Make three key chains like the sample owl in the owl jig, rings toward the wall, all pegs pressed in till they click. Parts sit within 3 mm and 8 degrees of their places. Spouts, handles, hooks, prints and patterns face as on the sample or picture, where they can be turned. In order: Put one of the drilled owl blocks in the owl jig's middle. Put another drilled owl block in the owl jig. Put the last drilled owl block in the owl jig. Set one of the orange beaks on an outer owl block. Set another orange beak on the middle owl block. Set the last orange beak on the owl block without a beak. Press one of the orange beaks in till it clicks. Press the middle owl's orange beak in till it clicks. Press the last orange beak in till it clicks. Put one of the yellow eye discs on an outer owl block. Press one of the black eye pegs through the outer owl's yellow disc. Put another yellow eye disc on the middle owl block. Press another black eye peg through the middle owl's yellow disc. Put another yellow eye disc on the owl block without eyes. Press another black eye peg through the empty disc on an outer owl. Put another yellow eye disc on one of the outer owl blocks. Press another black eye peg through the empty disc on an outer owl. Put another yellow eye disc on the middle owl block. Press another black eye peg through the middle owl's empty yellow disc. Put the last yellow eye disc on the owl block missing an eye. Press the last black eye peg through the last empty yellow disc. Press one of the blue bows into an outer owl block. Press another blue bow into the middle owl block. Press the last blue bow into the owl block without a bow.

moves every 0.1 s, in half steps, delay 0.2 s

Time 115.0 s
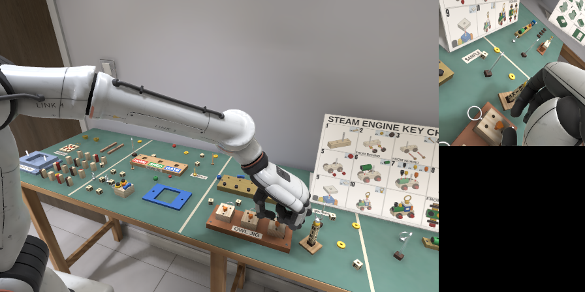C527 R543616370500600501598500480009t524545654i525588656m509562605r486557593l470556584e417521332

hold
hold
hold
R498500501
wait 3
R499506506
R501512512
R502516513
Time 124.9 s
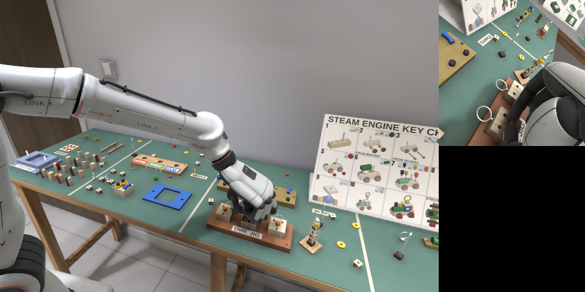C527 R525623380499600500595501469000t524551654i526580656m509562594r486558583l470558575e411520332

R498498501500512500500
R499498498500508500500m500502498r499502499
hold
hold
Rt501505498i501495498r500501499
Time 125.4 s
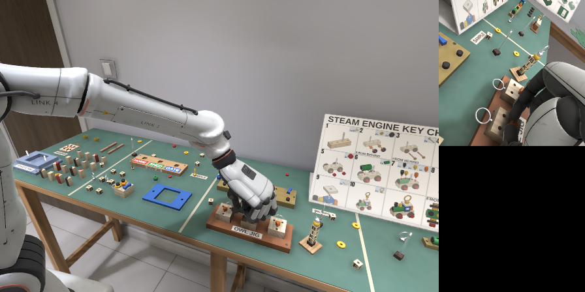C527 R525623380499600500592501461000t524551654i526580656m509564590r486559580l469559572e412521334

Rt500502499i500498499r500500499
Rt500499500i500501500r500499500
R498498501t500499500i500501500
Rt500498500i500502500
Rt500498500i500502500
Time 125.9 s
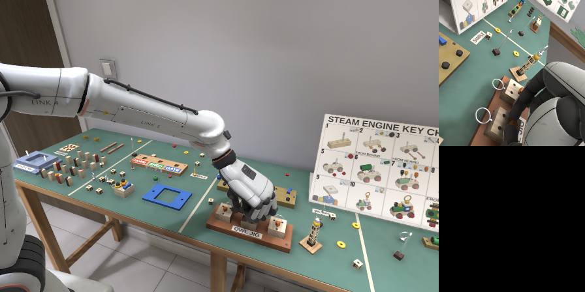C527 R525623379499600500592501461002t524550654i526581657m509564589r486559580l469559572e412521334

R499498498t500494500i499507499m500499503r500500502l500499502
R499496498t500496500i499506500m500499508r500499506l500499504
R499484498m500499508r500499505l500498504
R497468500500500497500m499500509r500499509l501498507
R490450500501500494500m499499508l501500505
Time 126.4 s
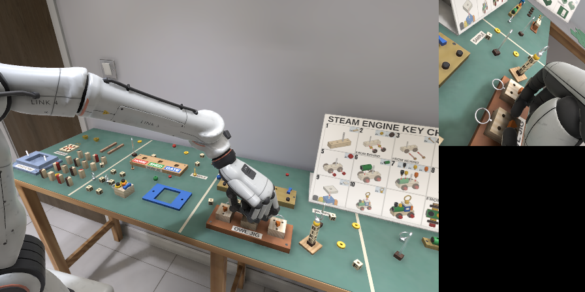C527 R525622380499600500592501461010t524545654i525588656m509563595r486558584l468558575e412521334

R477440502503500490500m500498506r500499506l501500504
R446446504503500488500m500500503r500500503l501500502
R419460507504500485500m500500502r500500502l500500502
R411484507502500486500t500500501r500500502l500500502
R421502507502500489500r500500501
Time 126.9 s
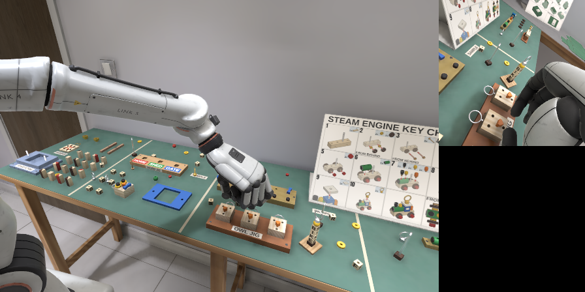C527 R515608381510600503592492461010t524544654i525589657m509562604r486557593l469557582e399519324

R446518504503500493500l501499501
R470522502502500496500l501499501
R487516499
R496506501
Rl500500501
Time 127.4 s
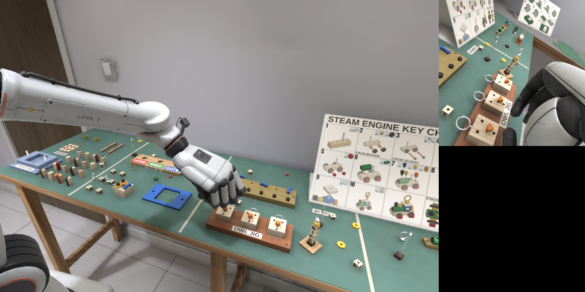C527 R502611382517598504591486461010t524544655i525589657m509561605r486557594l470556584e391520316

hold
hold
R500500500t518507502i500507504m500500508r500500502
Rt549531498i498550512m498515545r499500524l500499509
Rt564555482i504589499m495575572r494538568l495511542
Rt548572462i508595477m497638540r490611564l482559561
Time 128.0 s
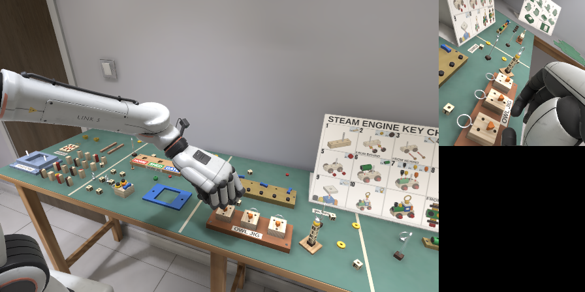C527 R502611382517599504591486461008t535548657i524595660m509561611r486557596l470556585e391520317

Rt511573451i512561470m500636490r491638520l469607531
Rt489549465i510524481r495604476l478598496
Rt486521486m501516488r500531483l492545485
Rt493500503i498487513m500487510r500503497l500511492
Rt495480515i488446537m499437529r501471517l501492506
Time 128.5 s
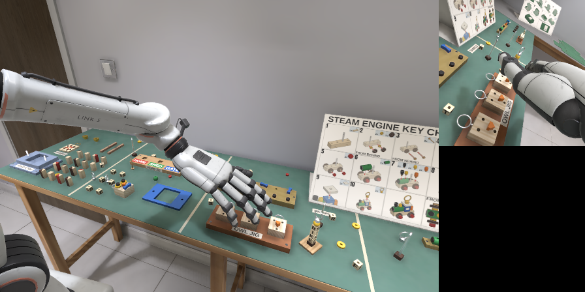C527 R502611382517599504591486461045t590641608i535701641m506712651r476692652l442654638e391520317

Rt485461519i486400540m500377502r505403514l509448516
Rt469444511i493388520m503373449r509369466l522401490
Rt457441494i499427502m504422434r509402430l523408450
Rt467458490i502471496m503478458r504463436l506450441
Rt481479494i500495499r501496473l506490464
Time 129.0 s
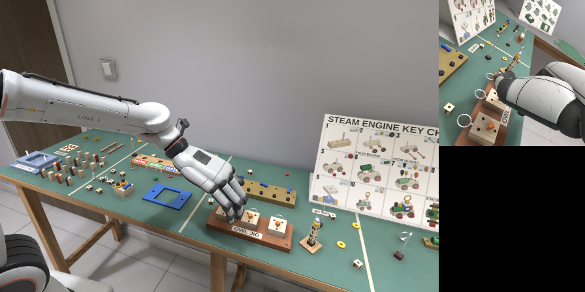C527 R502611382516599504591487461000t565607626i522604683m506584655r481593660l461604646e391520317

Rt493494497i501495499m500499492r500500492l505501489
R501500502t496497497i500496499l502501496
R503502508i500496499
R505504514i500496499
R507506517
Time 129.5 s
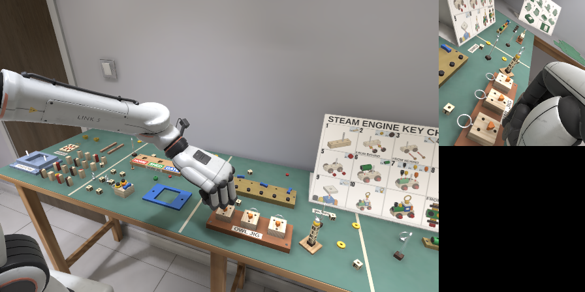C527 R503611382517599504591486461000t531564615i524572678m509562607r486557594l468555585e392520317

R507508517
R507510513
R503510508
R502508503
R500508500
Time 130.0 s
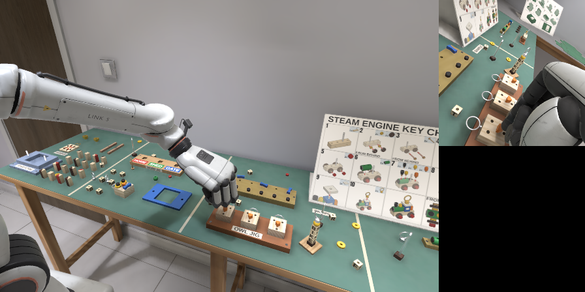C527 R504613386516599504591487461000t530563614i524568677m509561606r486557594l468555585e395519320

R499508498
R499508498
R499512498
R499518498
R497524500i500499500
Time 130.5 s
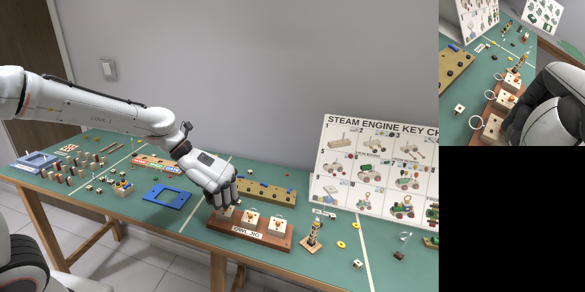C527 R505615386517598505591486461000t530563614i524568677m509561606r486557594l468555585e396519321

R497530500i500501500
R496532498
R496536498
R496536498
R497538500
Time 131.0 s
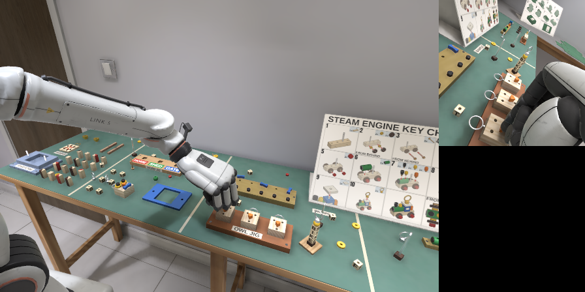C527 R505616386518598505591485461000t530562614i525565676m509561606r486557594l468555585e396519321

Ri499504501
R496538498
hold
Ri499504502
hold
R497530500i499505502
R497520500i499503501
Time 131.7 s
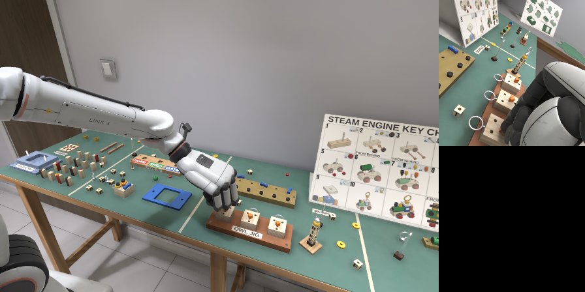C527 R505616386519598505591485461000t530562614i525566676m509561606r486557594l468555585e396519321

R497510500
R498498501i499504501
R500486500i499504501
R502476499
R512468489i500502501
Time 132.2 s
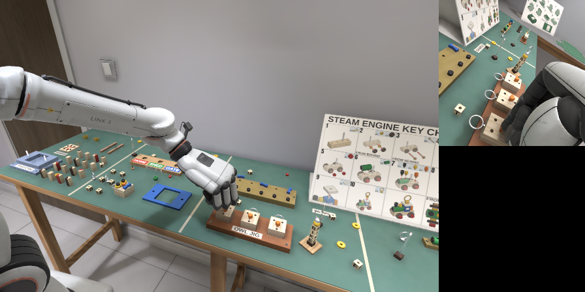C527 R504615387517598504591486461000t530563614i524567677m509561606r486557594l468555585e396519321

R528468480i500501500
R544476468
R554490461
R555500460500502500500i500499500
R546508464i500500501
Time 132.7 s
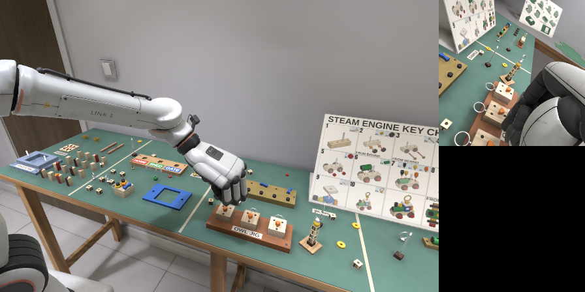C527 R513608380516599505591487461000t530563614i525568677m509561606r486557594l468555585e395519321

R530512476
R515516487
R506512495
hold
hold
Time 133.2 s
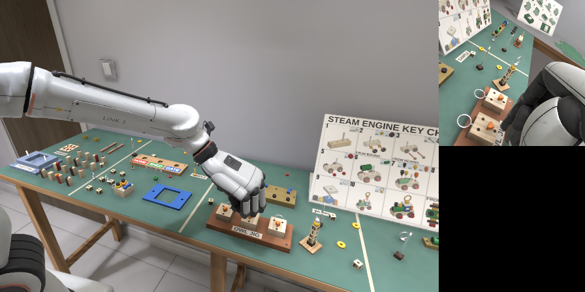C527 R521611375516599505591487460000t530563614i525568677m509561606r486557594l468555585e398519324

hold
R500502507
R505504514
R508506519
R507508517
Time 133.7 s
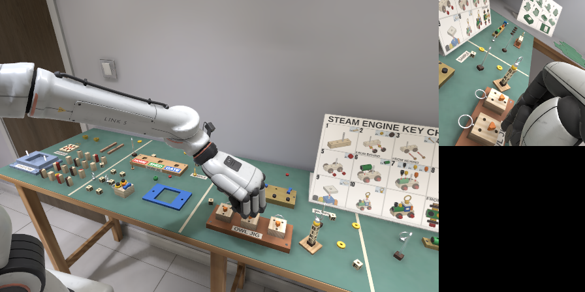C527 R521612376516599504591487460000t530563614i525567677m509561606r486557594l468555585e399519325

R505510514
R503508508
R501508504
R498506501
R497508500
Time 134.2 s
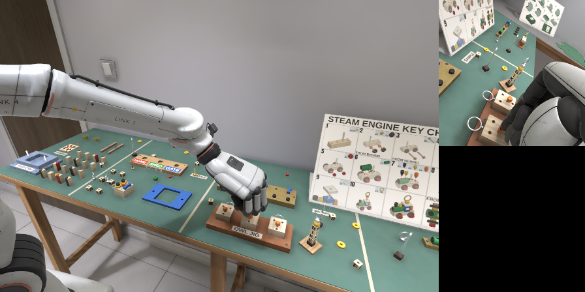C527 R523614379516599504591487460000t530563614i525567677m509561606r486557594l468555585e402519327

R499508498
R500512500
R499516498
R499524498
R498530497i499502501
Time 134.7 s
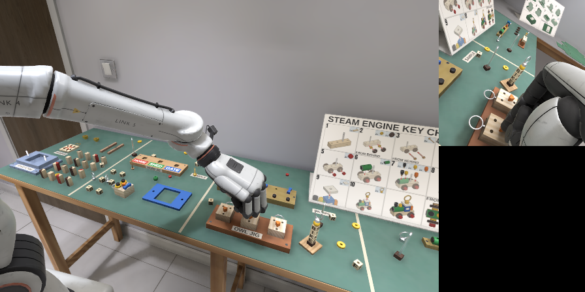C527 R523615379517598505591486460000t530563614i525566676m509561606r486557594l468555585e403519327

R496534498i499503501
R496536498i499504501
R494540499
R496540498i499505502
R496540498
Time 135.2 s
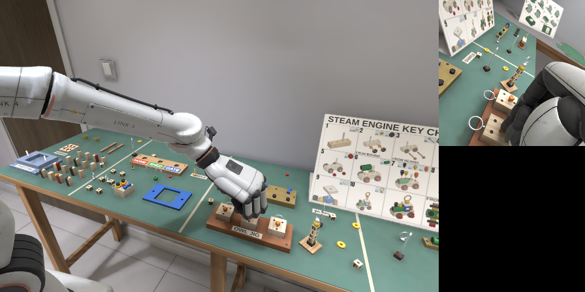C527 R523616379519598505591485460000t530562614i525565676m509561606r486557594l468555585e403519327

hold
Ri499506502
Ri499507502
R496540498i499505502
R497530500i499507502
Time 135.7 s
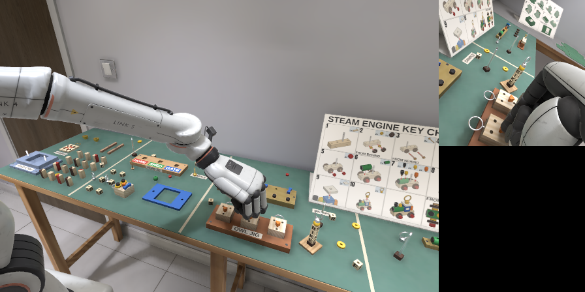C527 R523616379519598505591485460000t530563614i525566676m509561606r486557594l468555585e403519327

R497520500i498508502
R497508500i499506502
R497498500
R499486498i499503501
R503476498i499502501
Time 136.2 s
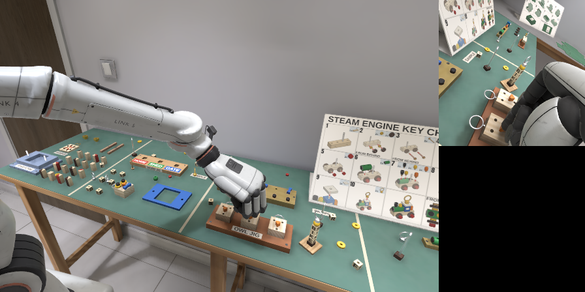C527 R522615379517598505591486460000t530563614i524571678m509561606r486557594l468555585e402519327

R513466491i500498499
R526466481i501496499
R541476468
R554490461
R554500461
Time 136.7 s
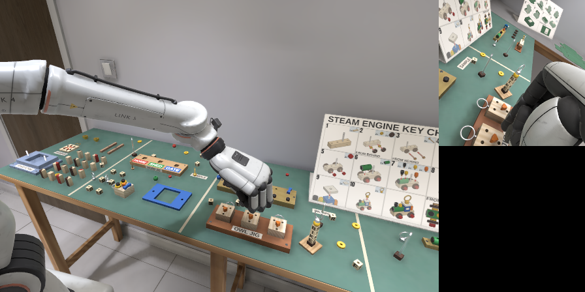C527 R527608377516599505591487460000t530563614i525567676m509561606r486557594l468555585e402519327

R545506467499502498500
R531512478
R515516487
R505510494
hold
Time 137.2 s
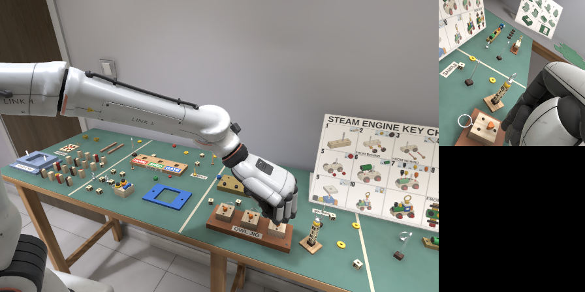C527 R538610368516599504591487460000t530563614i525568677m509561606r486557594l468555585e408520329

hold
hold
R500502507
R505506514
R508508519
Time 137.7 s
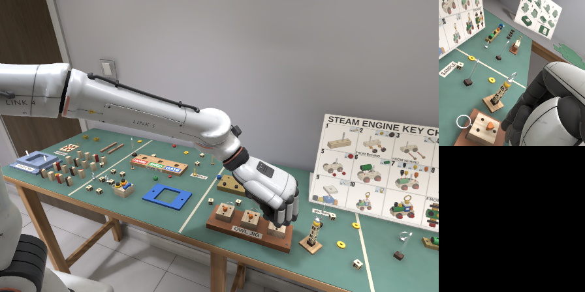C527 R539611368517599504590486460000t530563614i525568677m509561606r486557594l468555585e408520329

R508508519
R505508514
R501510509
R501510504
R500508500
